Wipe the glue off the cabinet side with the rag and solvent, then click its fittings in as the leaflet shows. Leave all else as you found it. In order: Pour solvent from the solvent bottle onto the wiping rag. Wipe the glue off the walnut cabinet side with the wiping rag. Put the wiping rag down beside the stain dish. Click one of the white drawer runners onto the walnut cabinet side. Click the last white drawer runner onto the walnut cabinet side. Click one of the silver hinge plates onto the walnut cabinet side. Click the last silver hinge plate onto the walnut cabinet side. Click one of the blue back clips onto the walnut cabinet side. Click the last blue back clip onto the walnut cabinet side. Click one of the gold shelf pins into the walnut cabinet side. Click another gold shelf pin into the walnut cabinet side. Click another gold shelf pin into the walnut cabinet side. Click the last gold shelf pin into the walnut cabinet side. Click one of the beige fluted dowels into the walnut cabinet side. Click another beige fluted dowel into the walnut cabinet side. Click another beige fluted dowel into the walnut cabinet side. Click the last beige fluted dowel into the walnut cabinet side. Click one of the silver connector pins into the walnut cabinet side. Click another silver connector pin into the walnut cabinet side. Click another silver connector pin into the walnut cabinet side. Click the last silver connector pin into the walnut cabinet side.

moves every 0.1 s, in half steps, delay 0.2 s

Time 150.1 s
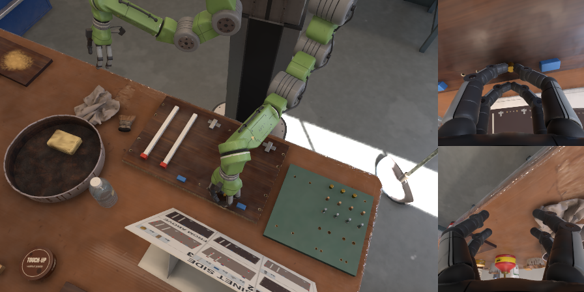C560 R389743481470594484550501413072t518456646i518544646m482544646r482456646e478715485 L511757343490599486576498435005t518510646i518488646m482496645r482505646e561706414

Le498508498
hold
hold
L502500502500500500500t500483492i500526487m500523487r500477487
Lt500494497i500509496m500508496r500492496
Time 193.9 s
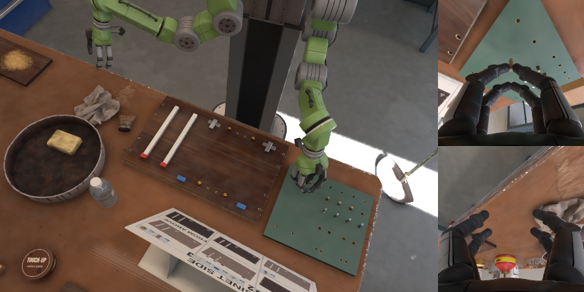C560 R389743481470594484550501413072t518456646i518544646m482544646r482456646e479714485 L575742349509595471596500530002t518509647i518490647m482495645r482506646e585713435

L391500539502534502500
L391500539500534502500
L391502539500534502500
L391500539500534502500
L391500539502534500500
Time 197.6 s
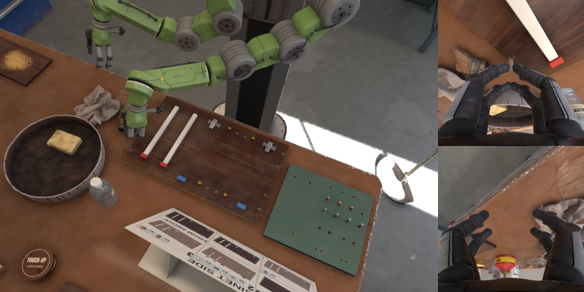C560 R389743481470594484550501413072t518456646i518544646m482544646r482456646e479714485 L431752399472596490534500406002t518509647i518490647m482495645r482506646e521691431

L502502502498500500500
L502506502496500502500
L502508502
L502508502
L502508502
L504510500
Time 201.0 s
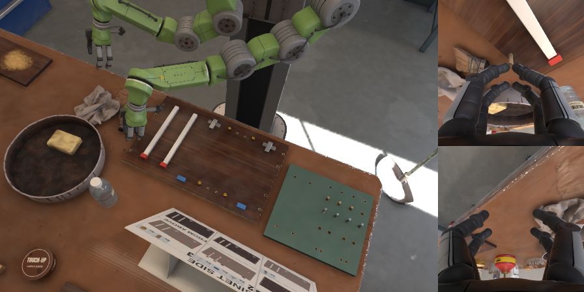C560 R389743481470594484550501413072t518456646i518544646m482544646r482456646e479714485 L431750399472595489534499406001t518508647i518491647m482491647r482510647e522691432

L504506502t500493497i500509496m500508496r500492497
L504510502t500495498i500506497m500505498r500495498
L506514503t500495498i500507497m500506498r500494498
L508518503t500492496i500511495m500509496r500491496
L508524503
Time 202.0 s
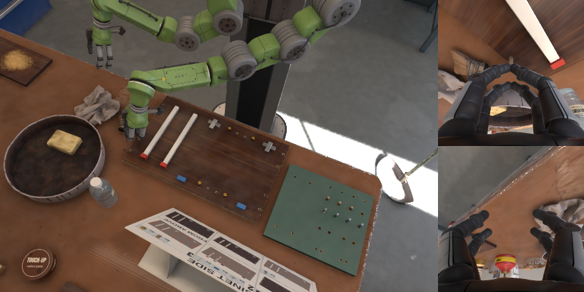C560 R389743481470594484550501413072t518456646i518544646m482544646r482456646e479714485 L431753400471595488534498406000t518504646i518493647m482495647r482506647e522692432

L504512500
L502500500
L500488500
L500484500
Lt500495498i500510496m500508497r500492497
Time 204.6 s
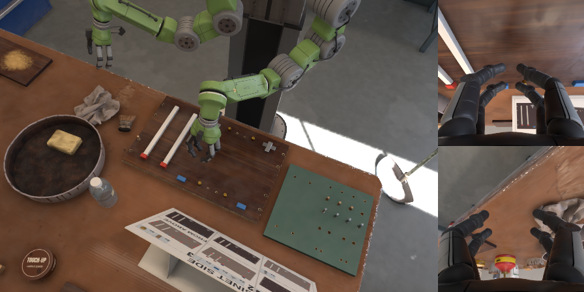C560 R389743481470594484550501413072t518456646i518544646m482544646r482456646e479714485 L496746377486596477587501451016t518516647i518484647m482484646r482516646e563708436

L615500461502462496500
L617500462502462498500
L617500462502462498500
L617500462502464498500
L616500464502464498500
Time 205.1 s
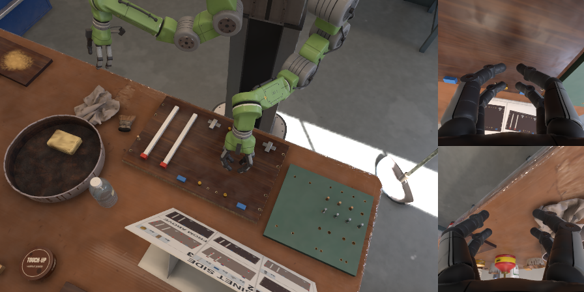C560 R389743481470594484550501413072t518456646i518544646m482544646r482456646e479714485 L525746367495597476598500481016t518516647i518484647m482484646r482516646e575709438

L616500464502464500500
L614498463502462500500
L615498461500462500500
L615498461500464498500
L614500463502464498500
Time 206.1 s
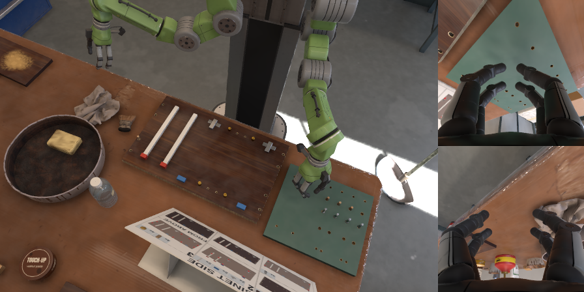C560 R389743481470594484550501413072t518456646i518544646m482544646r482456646e479714485 L584746346507598482590501544016t518516647i518484647m482484646r482516646e586706431

L612500463502464498500
L604498464502466498500
L581500474500472498500
L556504482498478500500
L537512490498488500500
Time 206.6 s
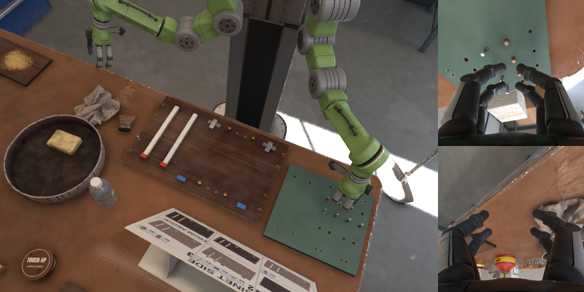C560 R389743481470594484550501413072t518456646i518544646m482544646r482456646e479714485 L612746337512599488571500570016t518516647i518484647m482484646r482516646e594702418

L525516492
L512514497
L504506498
hold
hold
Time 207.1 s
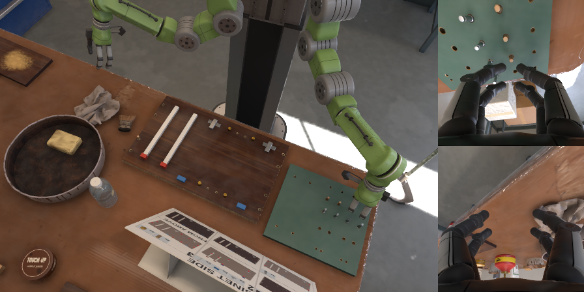C560 R389743481470594484550501413072t518456646i518544646m482544646r482456646e479714485 L622750333513599489564500577016t518516647i518484647m482484646r482516646e597702414

hold
hold
L500498502
L498498502
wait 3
L502516502
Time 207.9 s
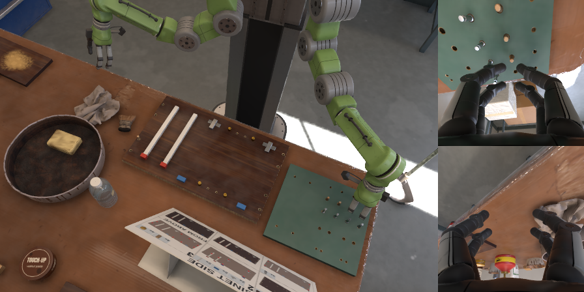C560 R389743481470594484550501413072t518456646i518544646m482544646r482456646e479714485 L621750333513598489564500577016t518516647i518484647m482484646r482516646e597702414

L502532502
L500538502
L500528502
L500516502
hold
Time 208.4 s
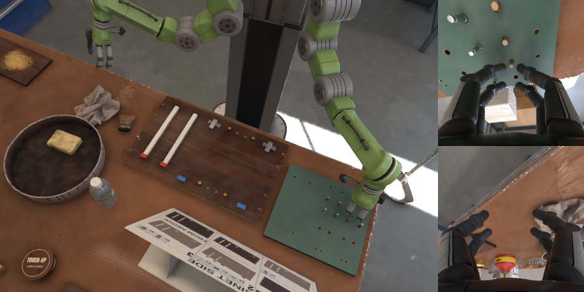C560 R389743481470594484550501413072t518456646i518544646m482544646r482456646e479714485 L621755333513599489564500577016t518516647i518484647m482484646r482516646e597704415

L500500502
hold
Lt500497500i500503500m500502500r500498500
Lt500495500i500505500m500504500r500496500
Lt500495500m500504500
Lt500495500i500505500m500504500r500496500
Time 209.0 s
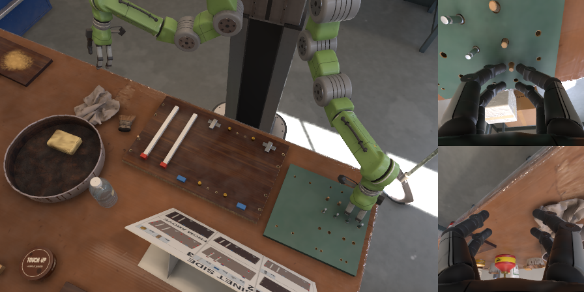C560 R389743481470594484550501413072t518456646i518544646m482544646r482456646e479714485 L621757333513598489564500577013t518514647i518485647m482485646r482515646e597705415

Lt500495500i500505500m500504500r500496500
Lt500499500i500501500m500504500r500496500
Lm500505500r500496500
Lt500501499i500500499m500505500r500496500
Lm500505500r500496500
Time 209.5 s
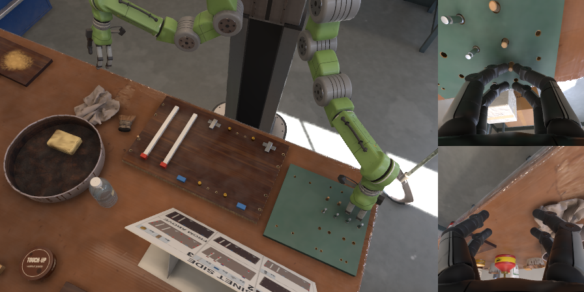C560 R389743481470594484550501413072t518456646i518544646m482544646r482456646e479714485 L621757333513598489564500577005t518510647i518489647m482490646r482510646e597705415

Lt500496499i500505498m500502499r500498499
Lt500492497i500511496m500508496r500492496
Lt500488495i500516493m500513492r500487493
L500494502i500517493m500514493r500486493
L500476502t500489495
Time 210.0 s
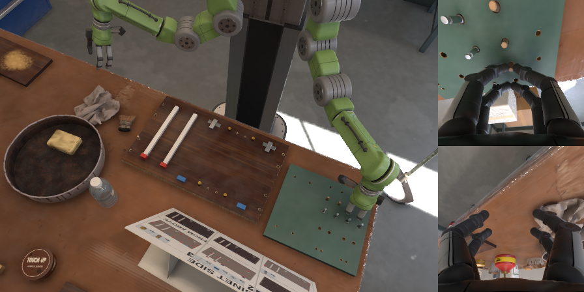C560 R389743481470594484550501413072t518456646i518544646m482544646r482456646e479714485 L621757333513598489564500577003t518509646i518490646m482494646r482506646e597705415

L498456502
L489440507
L474438513500504500500
L449452523500514500500
L424470532502524500500
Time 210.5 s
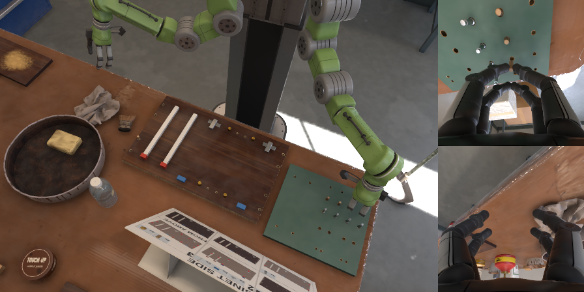C560 R389743481470594484550501413072t518456646i518544646m482544646r482456646e479714485 L620748334513598488564501577002t518509646i518490646m482495645r482506645e597702415

L405486543502530500500
L395494546502532500500
Re500498500 L390500549502534500500e469520549
Re500496500 L390500549502534500500e473524544
L390502551502532502500e477516546
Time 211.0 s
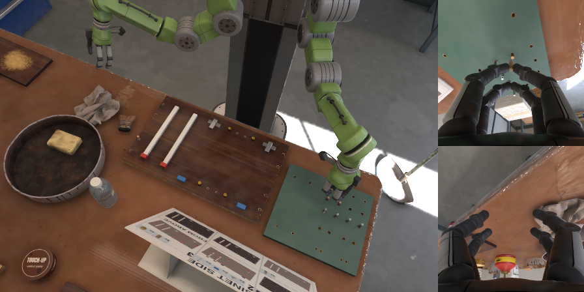C560 R389743481470594484550501413072t518456646i518544646m482544646r482456646e479714485 L598742343511598486580500561002t518509646i518490646m482495645r482506645e590701425

L390500551502532502500
L392500553502532502500
L394500555502534502500
L394502557502534502500
L394502557502534500500
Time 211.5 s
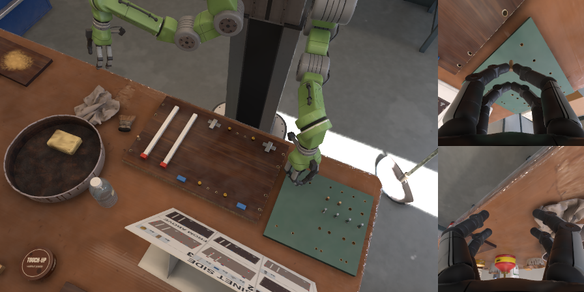C560 R389743481470594484550501413072t518456646i518544646m482544646r482456646e479713485 L570742356507598483593500536002t518509646i518490646m482495645r482506645e584705437

L396500558502532500500
L396500558502532502500
L395500560502532502500
L395500560500532502500
L396500558500532502500
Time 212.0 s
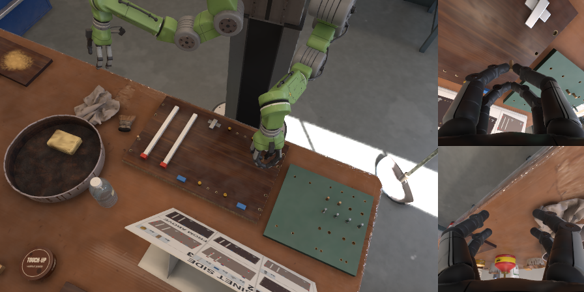C560 R389743481470594484550501413072t518456646i518544646m482544646r482456646e479713485 L543742371502598482600499507002t518509646i518490646m482495645r482506645e582704443

L396500558502532502500
L393500559502534502500
L395500560502534502500
L396500558502532502500
L396500558502532502500
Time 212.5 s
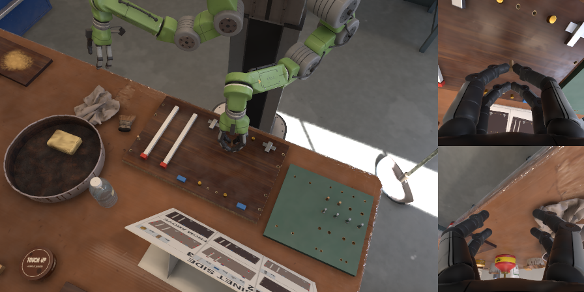C560 R389743481470594484550501413072t518456646i518544646m482544646r482456646e479713485 L518742384498598482598499482002t518509646i518490646m482495645r482506645e576703444

L396500558500532502500
L395500560500532502500
L395498560500532502500
L396498558502532502500
L396498558502532502500
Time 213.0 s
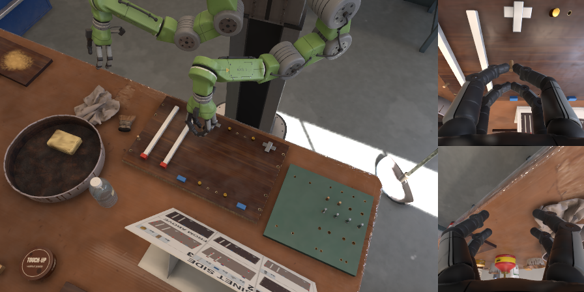C560 R389743481470594484550501413072t518456646i518544646m482544646r482456646e479713485 L489742401493598484588499453002t518509646i518490646m482495645r482506645e563701442

L396498558500534502500
L396498558500534504500
L398500558500532504500
L404504554500532502500
L413512549500530502500
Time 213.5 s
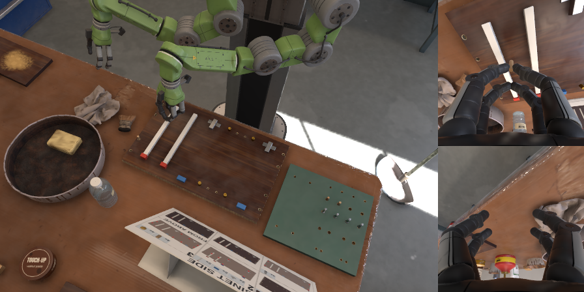C560 R389743481470594484550501413072t518456646i518544646m482544646r482456646e479713485 L461742416489599487571499430002t518509646i518490646m482495645r482506645e544697442

L436526536502522504500
L461538524502512504500
L483542512
L493536505
L500522500
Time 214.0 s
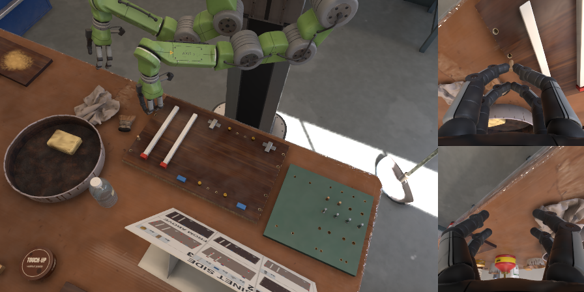C560 R389743481470594484550501413072t518456646i518544646m482544646r482456646e479713485 L444748426487599490557500418002t518509646i518490646m482495645r482506645e529693444

hold
hold
hold
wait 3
L504498500
hold
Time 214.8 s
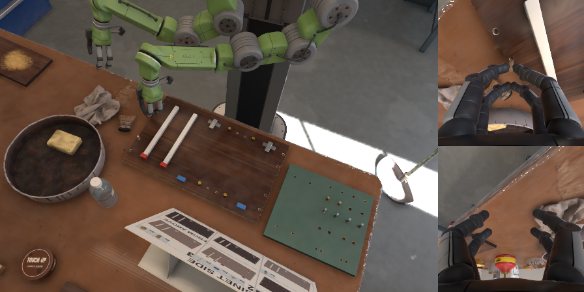C560 R389743481470594484550501413072t518456646i518544646m482544646r482456646e479713485 L444752426486598490557500418002t518509646i518490646m482495645r482506645e529695445

hold
hold
L504502502
L504506502502500502500
L504508500
L502506500
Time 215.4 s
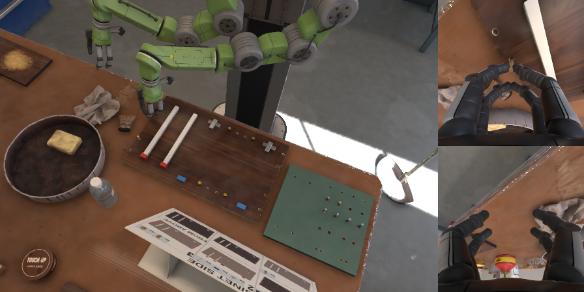C560 R389743481470594484550501413072t518456646i518544646m482544646r482456646e479713485 L444753426486598490557500418002t518509646i518490646m482495645r482506645e529695445

L504508502
L504510502
hold
hold
hold
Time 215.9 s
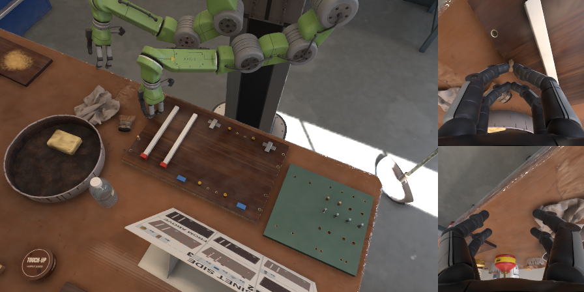C560 R389743481470594484550501413072t518456646i518544646m482544646r482456646e479713485 L444755426485598491557502418002t518509646i518490646m482495645r482506645e530696444

L502500502t500494498i500508497m500507497r500493497
L502498502t500501500i500501500m500501500r500499500
Li500499500m500499500r500501500
L502498500t500501500i500498500m500498500r500502500
L502498500t500502499i500498499m500498499r500502499
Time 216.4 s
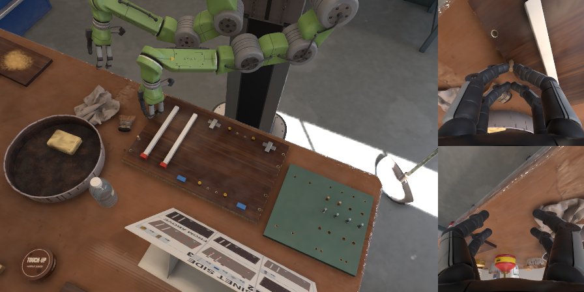C560 R389743481470594484550501413072t518456646i518544646m482544646r482456646e479713485 L444755426485598491557501418005t518510647i518490647m482494646r482507646e530696445

L502496500t500503500i500497500m500498500r500503500
L502488500t500505500i500495500m500493500r500506500
L502482500i500497500m500493501r500506501
L502480502t500502500i500498500m500494501r500505501
L502482502
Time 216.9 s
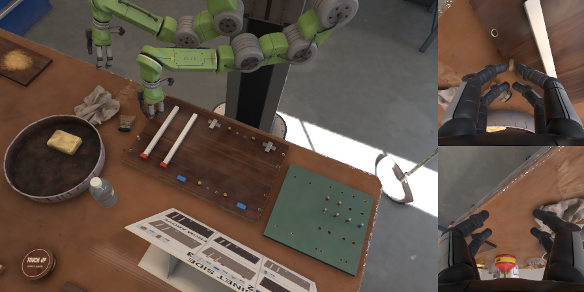C560 R389743481470594484550501413072t518456646i518544646m482544646r482456646e479713485 L444754426485598491557501418012t518514646i518486647m482491646r482510646e530696444

L502488502m500498500
Lr500501500
hold
L502498500
Lt500498500i500502500m500502500r500497500
Lt500495500i500505500m500504500r500495500
Lm500504500
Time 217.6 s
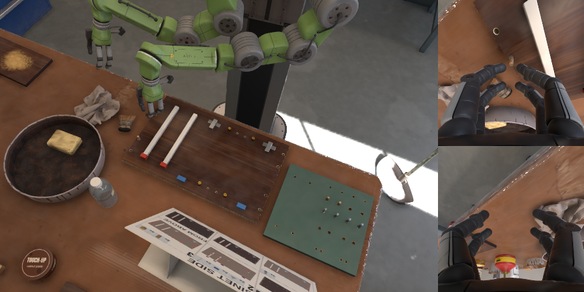C560 R389743481470594484550501413072t518456646i518544646m482544646r482456646e479713485 L444751425485598491557501418015t518516646i518484646m482484646r482516647e530695444

Lt500495500i500505500m500505500r500495500
Lt500495500i500505500m500505500r500495500
Lt500495500i500505500m500505500r500495500
Lt500495500i500505500m500505500r500495500
L502500502i500504500m500505500
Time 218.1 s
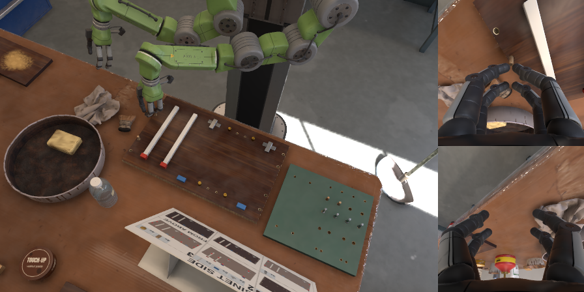C560 R389743481470594484550501413072t518456646i518544646m482544646r482456646e479713485 L444751425485598491557501418003t518509646i518490647m482490646r482509647e530695444

Lt500496499i500506498m500505498r500494498
L502504502t500495498i500507497m500506497r500493497
L502508502i500507497m500506497
L504512500i500507497
L506514501t500494497i500509496m500508497r500491496
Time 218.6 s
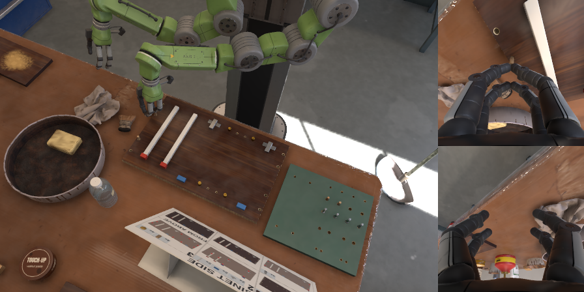C560 R389743481470594484550501413072t518456646i518544646m482544646r482456646e479713485 L444752426485598491557501418000t518506647i518493647m482493647r482506647e530695444

L508520501i500510495m500509496r500490495
L508526501t500494497
L508532501r500491496
L508536501i500511496r500491496
L510534501
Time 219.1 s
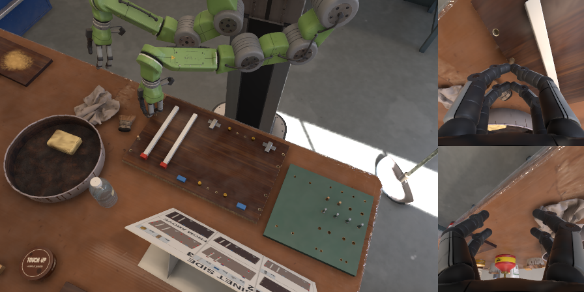C560 R389743481470594484550501413072t518456646i518544646m482544646r482456646e479713485 L444753426484598491557502418000t518504645i518493646m482493646r482505646e530696444

hold
L506514499
L502502498
L502492500
L502484500
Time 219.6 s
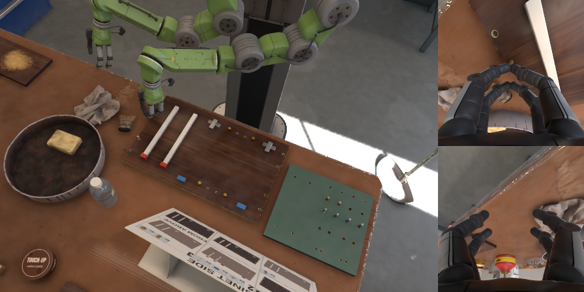C560 R389743481470594484550501413072t518456646i518544646m482544646r482456646e479713485 L444755426484598492557502418000t518504645i518493647m482494646r482505646e530696444

L502486500
Lt500493497i500512495m500511495r500489495
Lt500492496i500513494m500512494r500488494
Lt500491496i500514493m500513494r500486494
Re502492500 L502494500m500514494e498486500
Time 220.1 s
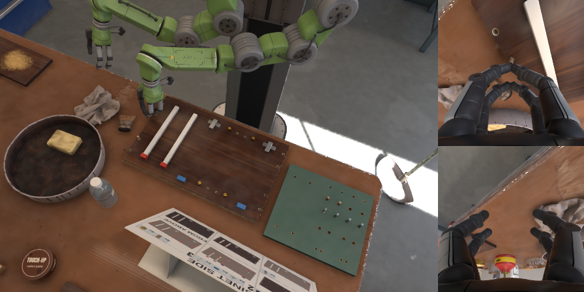C560 R389743481470594484550501413072t518456646i518544646m482544646r482456646e479713485 L444753426485598491557501418000t518505646i518494647m482494646r482505646e530695444

L506478499t500495498i500509496m500508496r500492496e500484500
L515462495500496500500t500504500i500498499m500498499r500503499
L540470484500488500500t500510500i500491500m500491500r500510500
L566482469500478500500t500510500i500491500m500491500r500510500
L591496455500472500500
L604498448500468500500i500496500
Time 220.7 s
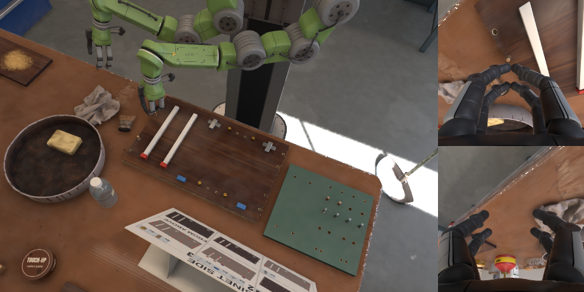C560 R389743481470594484550501413072t518456646i518544646m482544646r482456646e480712485 L447747424485598491560502420001t518509646i518492646m482491646r482508646e532693444

L610500447500466498500
L610500447500466496500
L608500447500466496500
L608500445498466498500
L610500445498466498500e566514503
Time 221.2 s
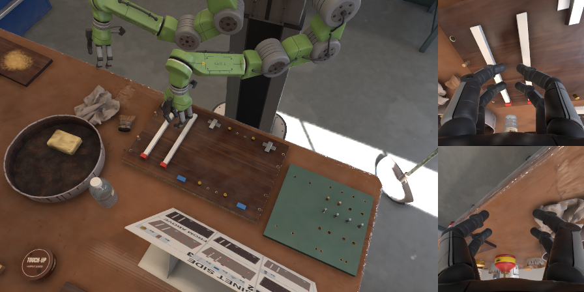C560 R389743481470594484550501413072t518456646i518544646m482544646r482456646e480712485 L472747411487598487579502439016t518516646i518484646m482484646r482516646e552699443

Re500500500 L610500447500464498500e560524504
L610500447500464498500e554520506
L610498445500466498500
L610498445500466498500
L608500447500466498500
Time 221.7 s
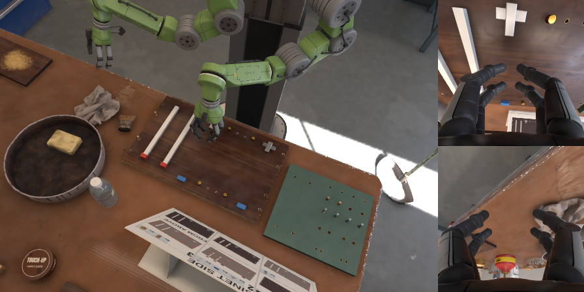C560 R389743481470594484550501413072t518456646i518544646m482544646r482456646e480712485 L499747397492598484594502465016t518516646i518484647m482484646r482516646e569704444

L610500447498466498500
L610500445498464498500
L610500445500464498500
L610500445500466498500
L610500445500466498500
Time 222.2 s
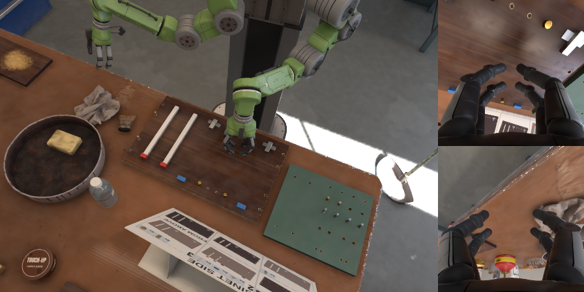C560 R389743481470594484550501413072t518456646i518544646m482544646r482456646e479712485 L527747382497598483600502494016t518516646i518484647m482484646r482516646e581704447

L608498445498466498500
L608498445498466498500
L610498445498466498500
L610500445500464498500
L610500445500464498500
